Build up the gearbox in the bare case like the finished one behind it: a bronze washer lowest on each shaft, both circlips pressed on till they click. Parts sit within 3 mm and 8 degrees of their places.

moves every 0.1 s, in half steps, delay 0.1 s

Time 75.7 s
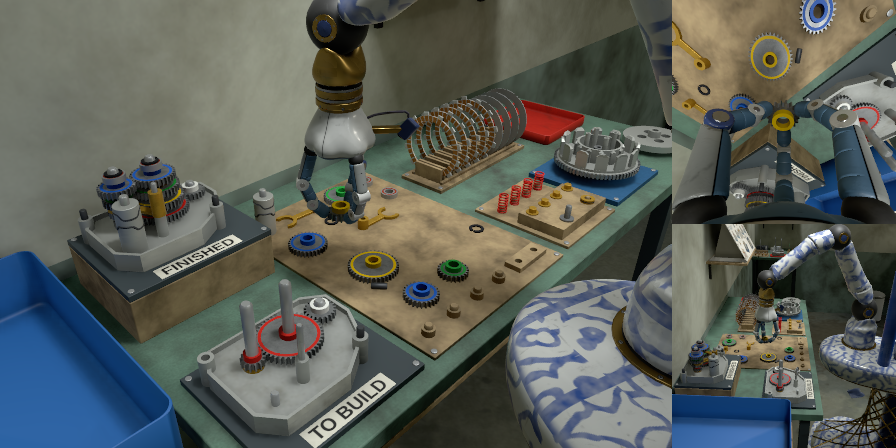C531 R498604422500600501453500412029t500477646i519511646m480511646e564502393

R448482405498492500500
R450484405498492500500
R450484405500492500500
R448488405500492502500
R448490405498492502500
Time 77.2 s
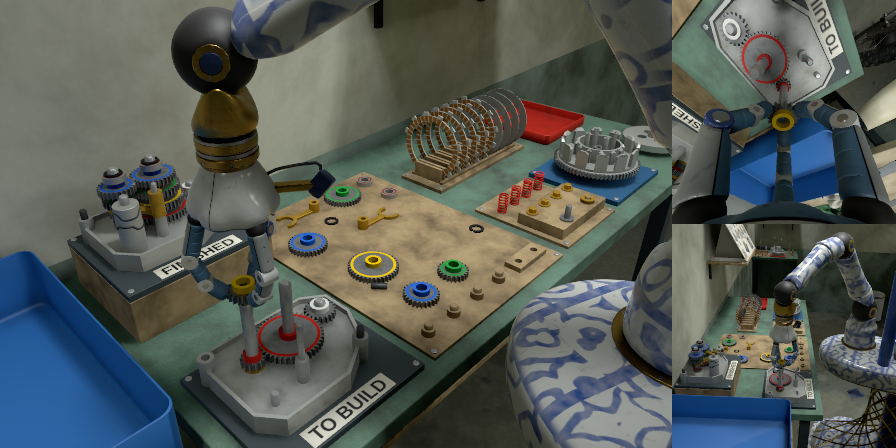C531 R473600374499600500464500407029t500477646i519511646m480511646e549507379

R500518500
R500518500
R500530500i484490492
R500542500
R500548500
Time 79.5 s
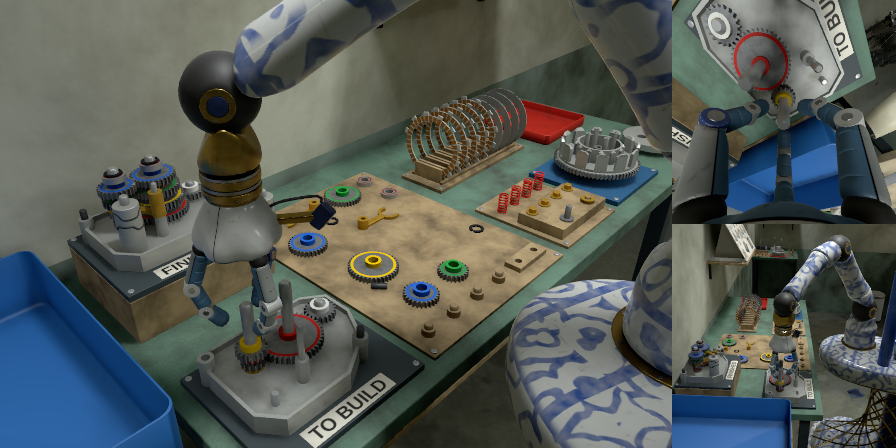C531 R473607375499600500464500407039t500472647i524513647m476514647e547509380

R524472533t500484500i514508500m486508500
R539490555t500482500i516509500m484509500
R551504573i512507500
R556514582500498498500
R558522584
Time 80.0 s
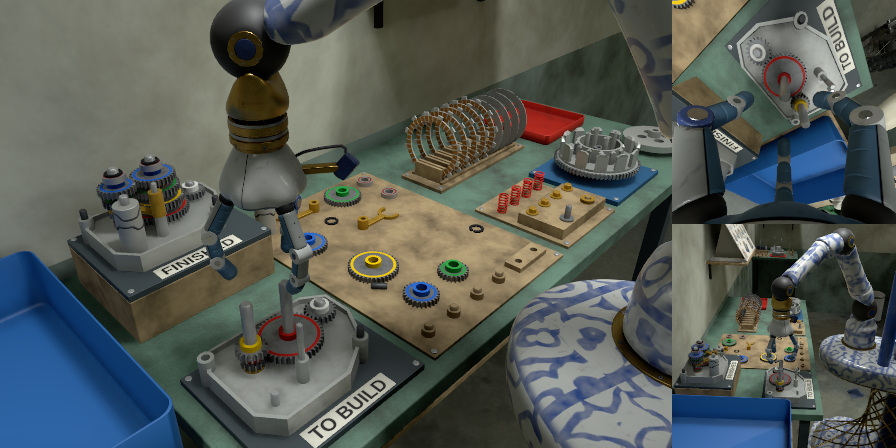C531 R481600386499600500464500407079t500452647i541523647m459524647e556504383

R558528584
R558532582
R556534582502498500500
R554538580e510500519
R555540578
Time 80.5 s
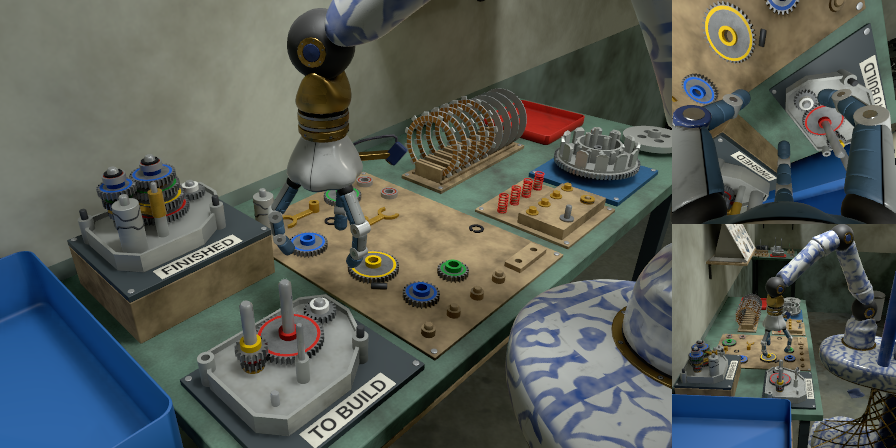C531 R496608409499600500466500406085t500449647i544525647m456525647e563502389

R553546577
R549550571500498498500
R538550553
R526546536
R514526518
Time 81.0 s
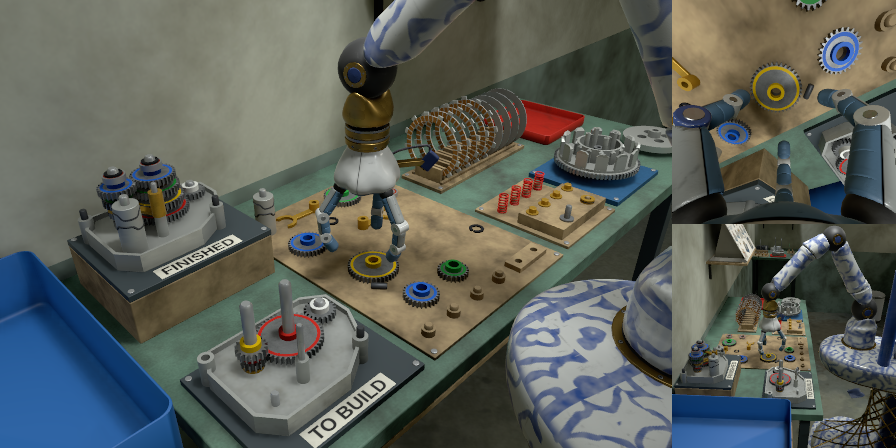C531 R509621429500600499467499406085t500449647i544525647m456525647e563505398

R503508504
hold
hold
R500512500
R500526500
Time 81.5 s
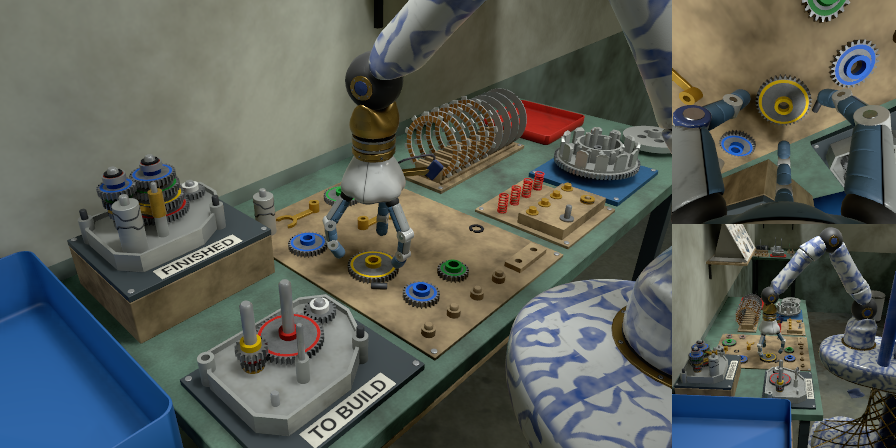C531 R511625431500600500467500406085t500449647i544525647m456525647e562506400

R500530500
R502526498t500503500i498499500m502499500
R500520500t500505500i496498500m504498500
R500514500
R500508500t500505500i496498500m504498500
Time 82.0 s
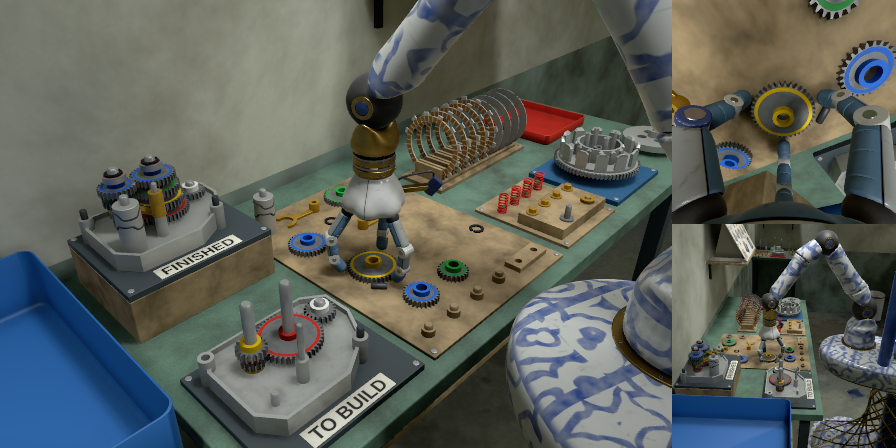C531 R511631431500600500467500406081t500452647i543524647m458524647e559509403

Rt500505500i495498500m504497500
Rt500501500m504497500
Rt500499500i496498500m505497500
Ri496497500
Ri496497500m500500499
Rt500504499i495498499m505498499
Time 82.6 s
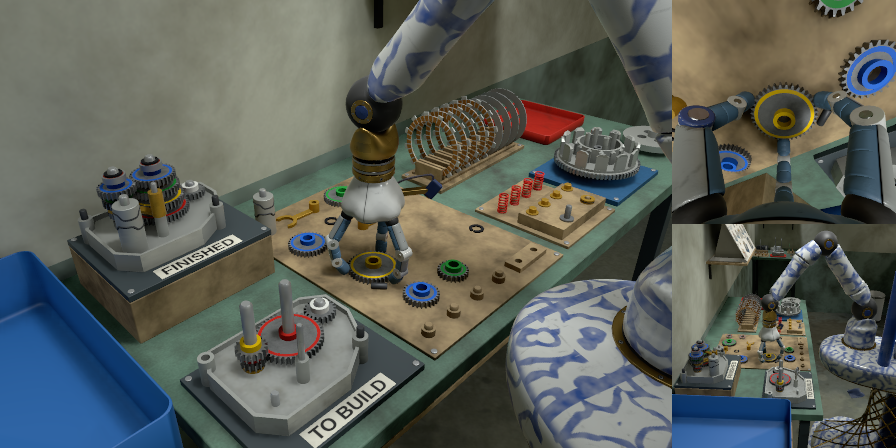C531 R511632431500600499467500406073t500454647i539522647m462521647e558509404

Rt500510498i488494497m512494497
Rt500516497i482490495m519490495
Rt500515497i481489495m519489495
R500496500
R500478500
R500452498
R497426494
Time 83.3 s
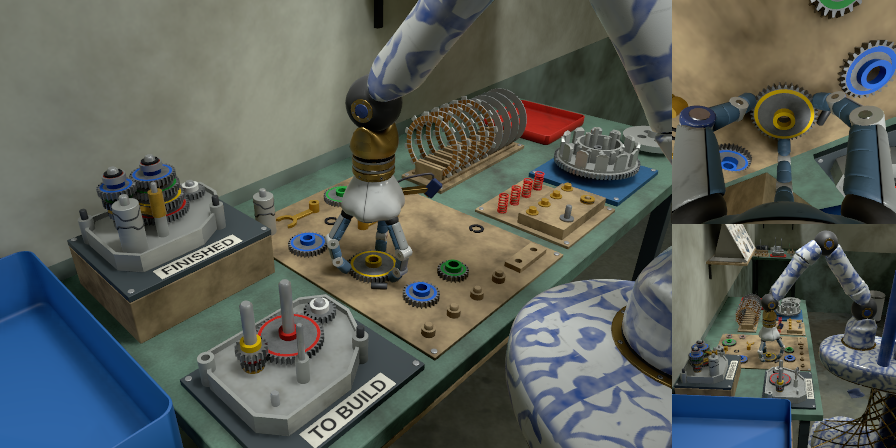C531 R511631431500600500467500406069t500457646i538521646m464521646e559509403

R493406489
R487400478500502500500
R478406465
R468418450500502500500
R459430438
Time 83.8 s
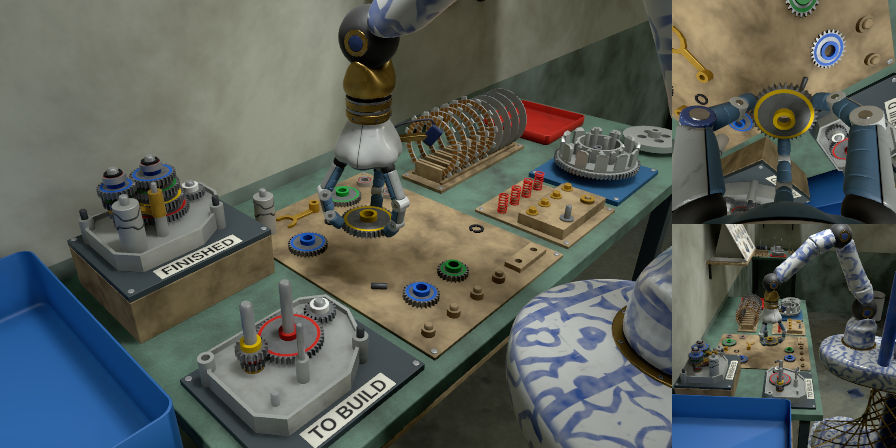C531 R508607426500600500466500406069t500457646i538521646m464521646e568501393

R453448427498502500500
R450464419
R448482415500502500500
R447494413500502502500
R446506415498502502500
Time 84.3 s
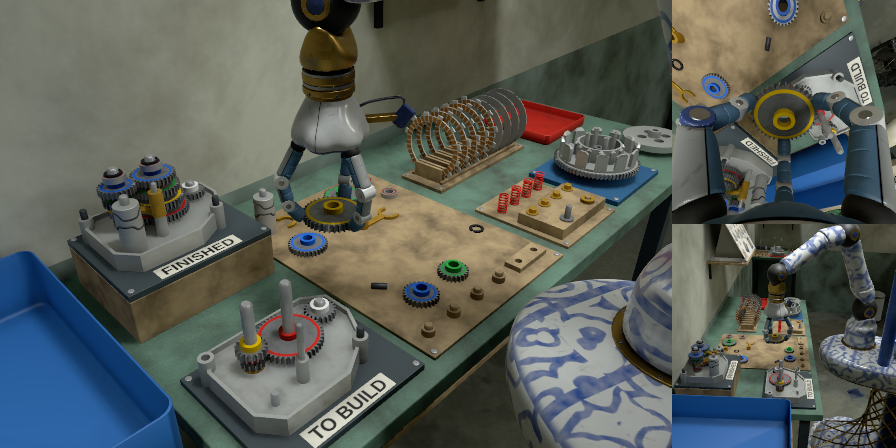C531 R496595405500600501464501407069t500457646i537521646m464521646e567499385

R448514419498502500500
R456520434e462516485
R468520450
R483510474
hold
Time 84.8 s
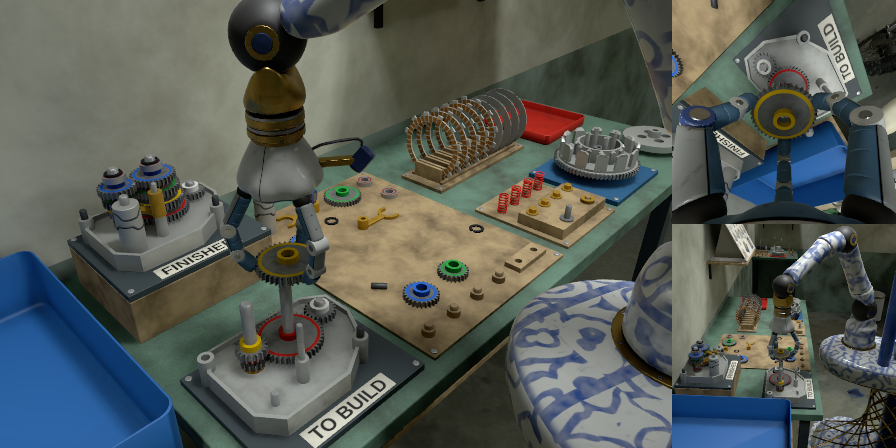C531 R483599385501600500463500407069t500457646i537521646m464521646e557503382

R502498500
hold
hold
R502504498500500502500i481491496m518489495
R502512498
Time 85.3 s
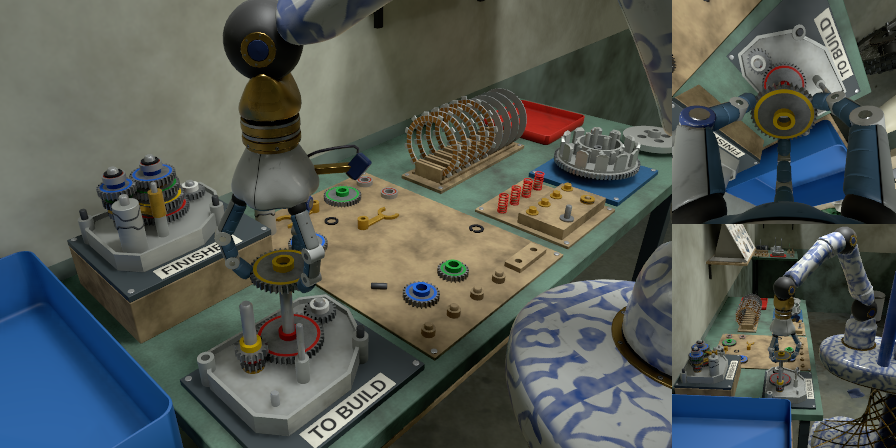C531 R483600384500600500463500407069t500457646i537521646m464521646e557503382

R500516498
R500518500
R500528500
R500540500
R500546500
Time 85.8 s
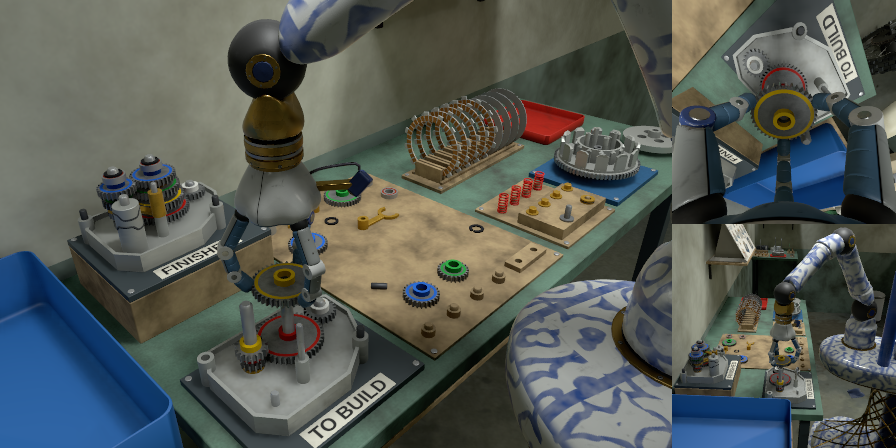C531 R483606384499600500463500407069t500457646i537522646m464521646e555504382

R500544500
R502546500
R500542500
R500528500
R500512500
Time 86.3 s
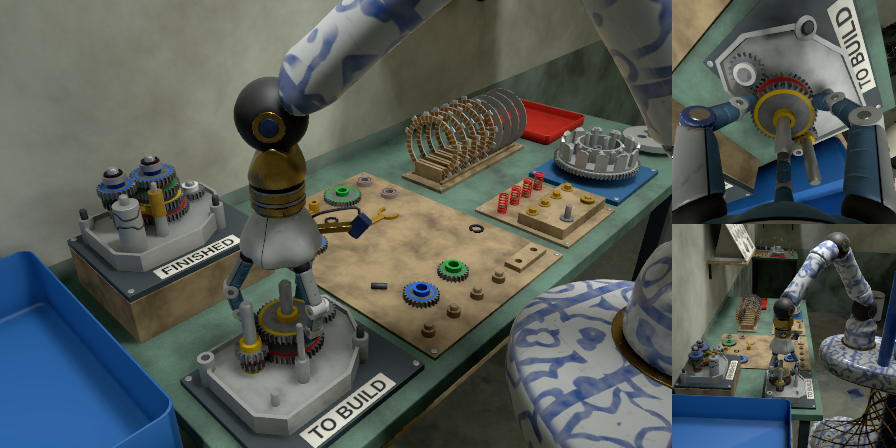C531 R483619384499600500463500407069t500457646i537522646m464521646e549508384

hold
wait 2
R500498500t500507499i491495498m510495498
Rt500499500i500500501m501500500
R500496500i501500500m499500500
R502492500t500499500i501501500m499501500
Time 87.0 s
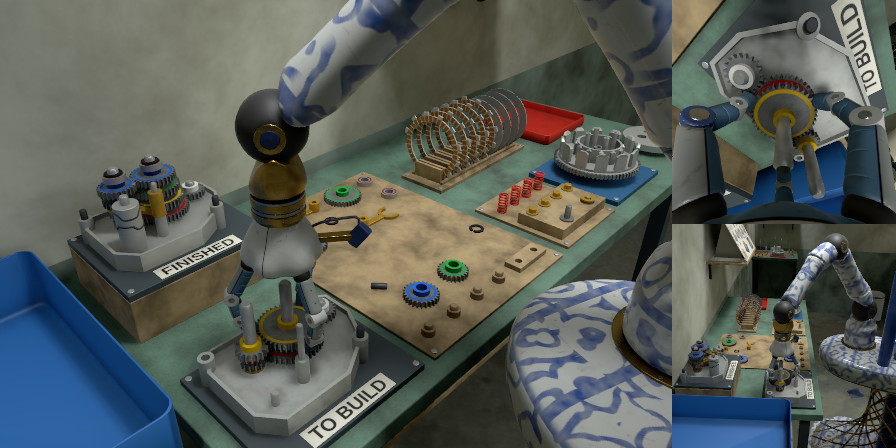C531 R483621384499600500463500407071t500456646i538522647m463521646e548509384

R502476500t500498500i501501500m498501500
R502456500t500497500i502501500m498501500
R500430500t500496500i503502500m496503500
R500412500m496502500
R502416500i502501500m497502500
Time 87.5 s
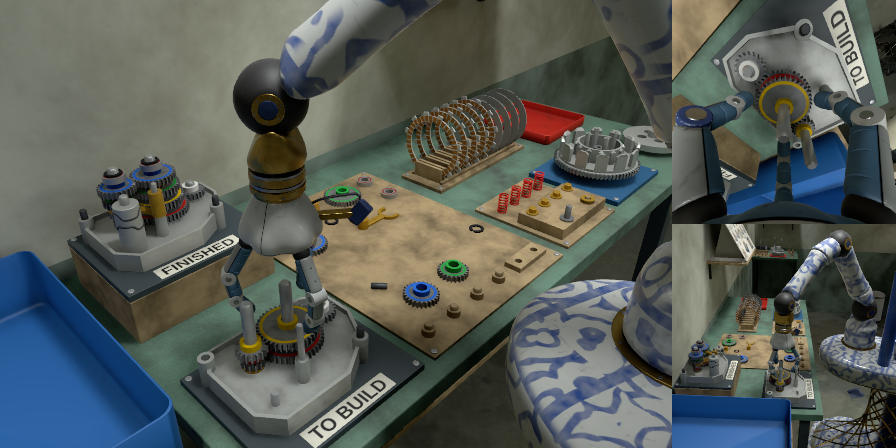C531 R483611384499600500463500407077t500453646i540523647m461523646e553506383

R502434500
R500464500
hold
hold
R500500500
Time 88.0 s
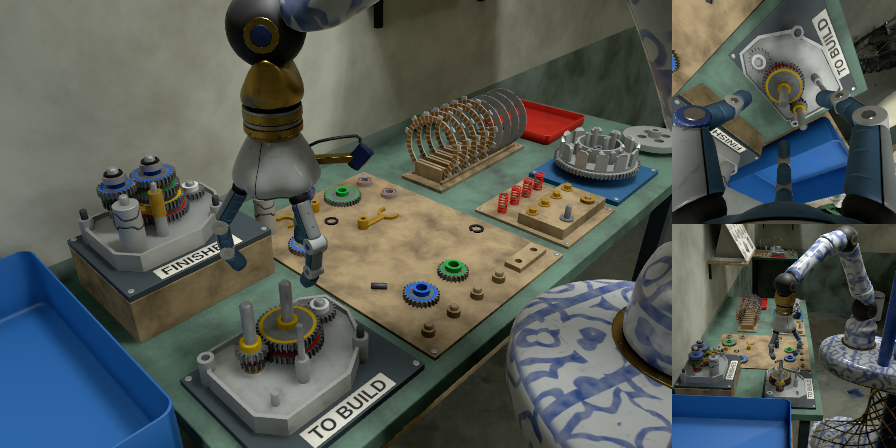C531 R483597384499600500463500407081t500451646i542524647m458524646e558502382

Ri501500500
Rt500495501i505503501m496503501
Rt500484503i514508502m486508503
Rt500474501i523513501m477513501
Rt500476500i523513499m476514499
Rt500482498i516509498
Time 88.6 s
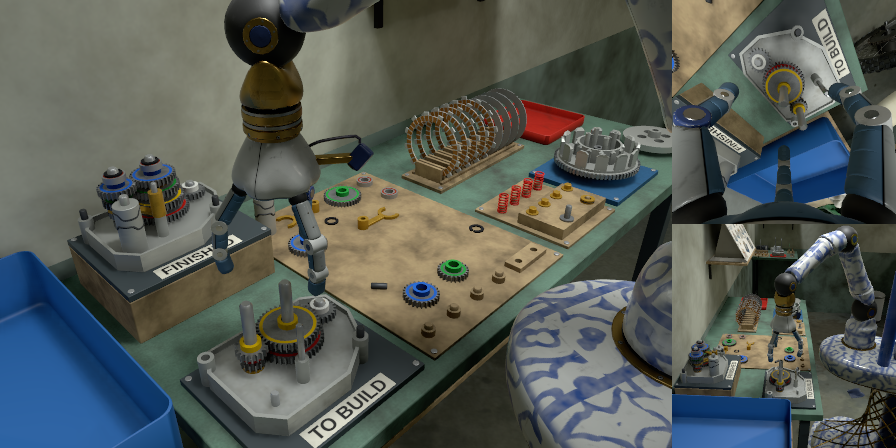C531 R483597384499600500463500407121t500431649i559534649m441534649e558502382

Rt500491498
Ri503502499
hold
R502500502500502500500t500505500i498499500m502499500
R512502516500514500500t500512500i493496500m507496500
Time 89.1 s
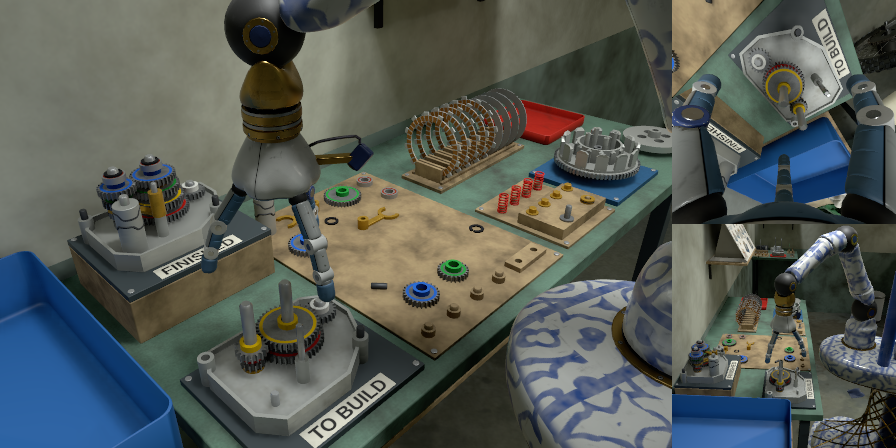C531 R483597384499600500463500407142t500418647i571541647m429541647e558502382

R526506534500528500500t500512500i490494500m510494500
R540516551498546500500t500510499i491495499m509495499
R548528563498562500500t500506499i491495499m508495499
R554538567500568500500t500505500i491495500m509495500
R556542570500570500500t500505500i490494500m510494500
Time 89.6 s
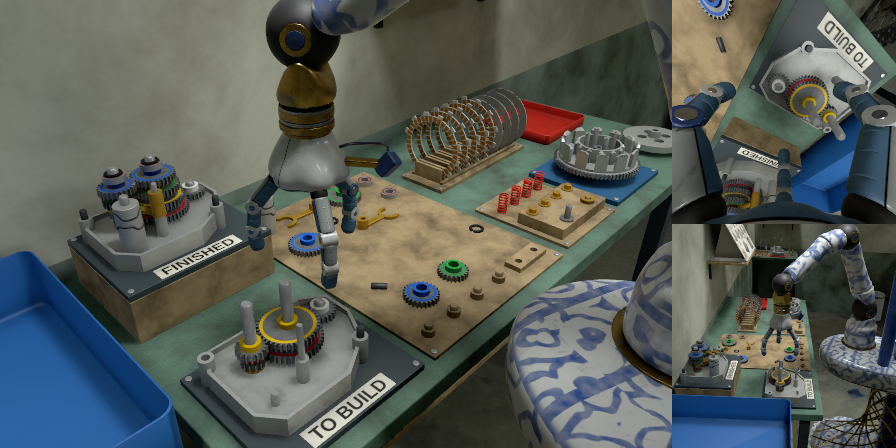C531 R492602396499600499429499430116t500434646i557533647m443533647e563501383

R554544569500570500500t500505500i490494500m510494500
R552550567500570498500t500507500i490494500m510494500
R549556561500570498500t500508500i490494500m510494500
R542560554500566500500t500508500i490494497m510494498
R529558538500552500500t500508500i490494494m510494494
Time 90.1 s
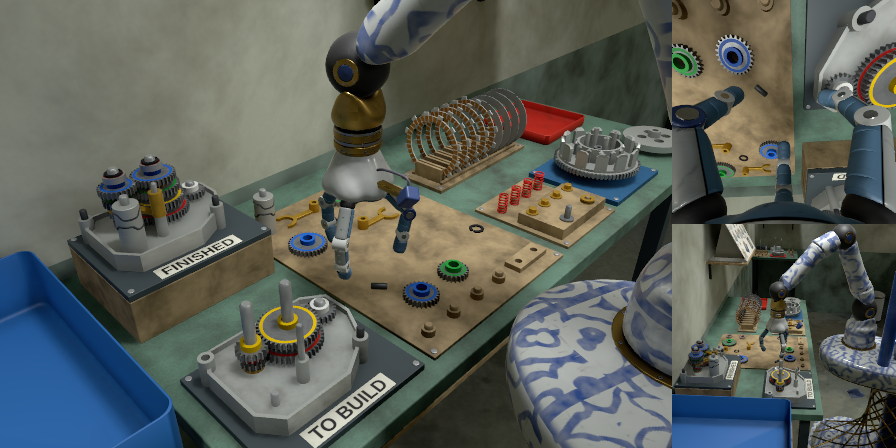C531 R506616414499600500401499490087t500444646i542524647m457525647e564501387

R519548525500534500500t500508500i490494490m510494490
R509528511502516500500t500508500i489494489m511494488
Rt500511495i490494492m510494492
R500500498500500500500t500512490i490495495m510494495
Rt500511488i492495498m509495498
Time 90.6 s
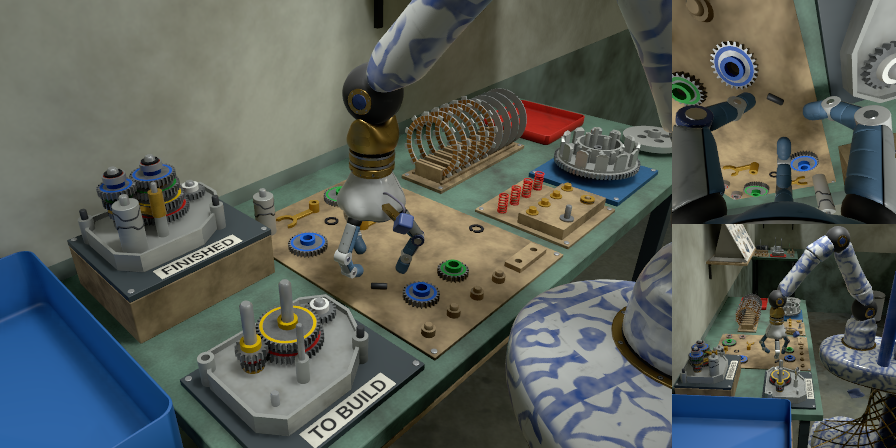C531 R509625419499600500401499512052t500458644i526515634m474515634e560504391

Rt500512491i490494499m509495499
Rt500509495i496497500m505497500
Rt500507498i496498500m504498500
Rt500505499i497499500m503498500
Rt500505500
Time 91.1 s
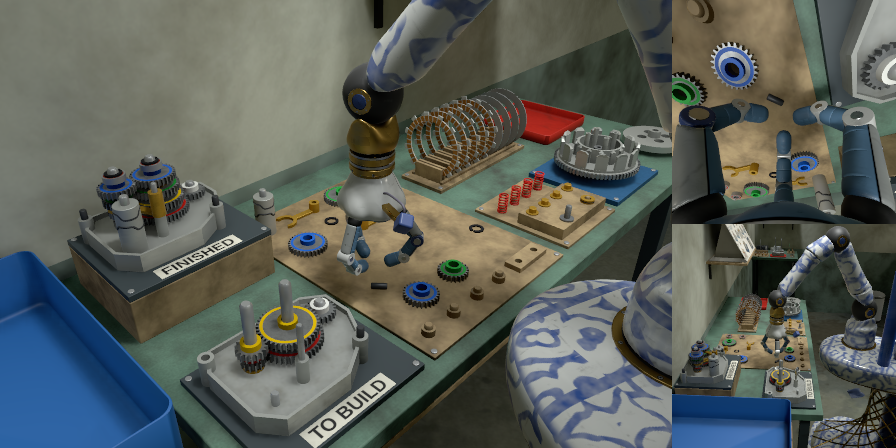C531 R510625419499600500401499512027t500473633i517510633m483510633e560504391

Rt500506500
Rt500506500
Rt500505500
R500500500500500498500t500501499i498498498m503499498
R498504500498500486500t500501500i501500500m500501500e472512496
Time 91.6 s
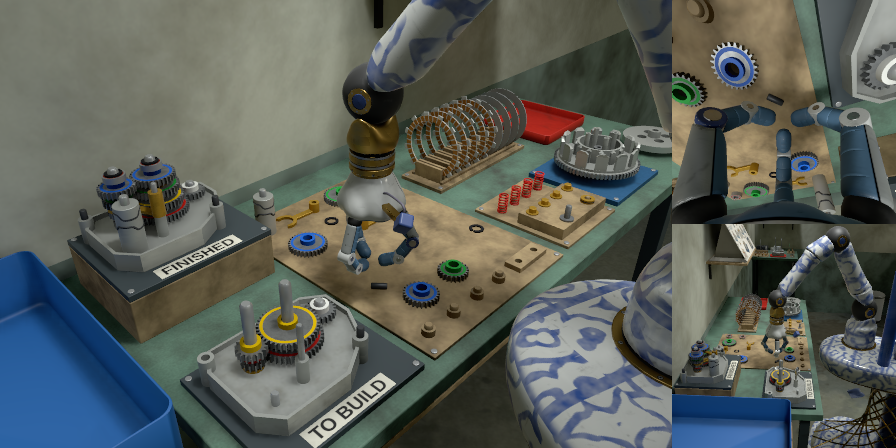C531 R510625419499600500401500512019t500482633i514509632m485508633e560504391

R496508501496500471500t500501500i501500500m500501500
R494512501496500465500m499500501
R496512501496500465500
R498510500496500465500
R498512500496500465500
